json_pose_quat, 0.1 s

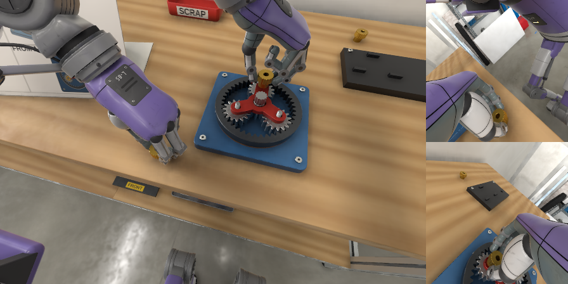R 475 1 69, 0 0 -100, 20 -98 0, 23, tips 13 26 125, 24 64 125, 6 65 125, -10 43 56. L 310 145 24, 0 0 -100, 25 97 0, 20, tips 15 -28 124, 23 -63 125, 7 -63 125, -10 -43 56. Base. Head 15 60. Camera 189 18 303, 49 13 -86, 26 -96 0
{"right": {"position": [0.475, 0.001, 0.069], "rotation": [0.000, 0.995, 0.102, 0.002], "gripper": 0.023, "thumb": [0.013, 0.026, 0.125], "index": [0.024, 0.064, 0.125], "middle": [0.006, 0.065, 0.125], "ring": [-0.010, 0.043, 0.056]}, "left": {"position": [0.310, 0.145, 0.024], "rotation": [0.002, 0.128, 0.992, 0.001], "gripper": 0.020, "thumb": [0.015, -0.028, 0.124], "index": [0.023, -0.063, 0.125], "middle": [0.007, -0.063, 0.125], "ring": [-0.010, -0.043, 0.056]}, "base": [0.000, 0.000, 0.000], "head": [0.267, 1.043]}

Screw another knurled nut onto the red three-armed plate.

{"right": {"position": [0.474, 0.002, 0.070], "rotation": [0.000, 0.944, 0.331, 0.002], "gripper": 0.030, "thumb": [0.013, 0.022, 0.125], "index": [0.024, 0.068, 0.125], "middle": [0.006, 0.069, 0.125]}, "left": {"position": [0.310, 0.144, 0.024], "gripper": 0.006, "thumb": [0.016, -0.040, 0.121], "index": [0.023, -0.057, 0.124], "middle": [0.006, -0.057, 0.123]}}
